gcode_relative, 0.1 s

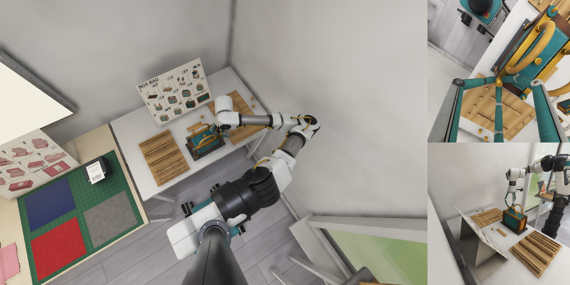R 382 -287 145, 0 1 -100, 100 9 0, 15, tips 0 -14 199, 13 7 199, -11 7 199. Base. Camera 30 -38 1117, 31 -18 -93, -50 -87 0

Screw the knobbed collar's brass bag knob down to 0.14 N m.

G91 G1 X-0.1 Y1.0 Z0.2 A0.0 B0.1 C-1.5 S0.6
M100 (thumb) 0.0 1.0 -1.0
M100 (index) -1.0 -1.0 -1.0
M100 (middle) 2.0 0.0 -1.0
